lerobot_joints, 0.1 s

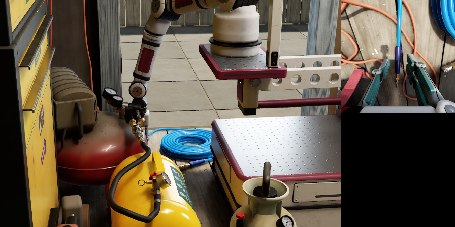R joints 62 100 13 71 -54 15 -93, 667 -377 85, 0 1 -100, -99 13 0, 40. Torso joints 67. Camera 781 1772 1015, -11 -93 -34, -99 11 0
{"j1.pos": 61.7, "j2.pos": 99.6, "j3.pos": 13.1, "j4.pos": 71.4, "j5.pos": -54.2, "j6.pos": 15.3, "j7.pos": -93.1, "grip.pos": 33, "t1.pos": 67.0}

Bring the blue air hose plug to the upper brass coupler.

{"j1.pos": 61.7, "j2.pos": 99.8, "j3.pos": 13.1, "j4.pos": 71.1, "j5.pos": -53.8, "j6.pos": 15.4, "j7.pos": -93.5, "grip.pos": 33, "t1.pos": 67.1}
